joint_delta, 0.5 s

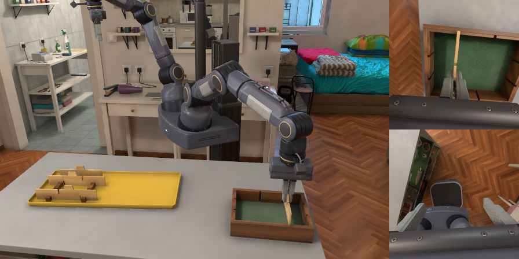R joints -23 19 11 56 -22 115 25, 420 -148 464, 0 0 -100, 0 -100 0, 110. L joints 87 45 -20 39 17 77 -38, 26 808 87, 0 -1 -100, 87 -48 0, 3. Torso joints 530. Base. Camera 550 1450 634, -32 -86 -38, -93 36 -2

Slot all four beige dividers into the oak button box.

R500500500499500501499500 L499495501511501491496497 B500500500
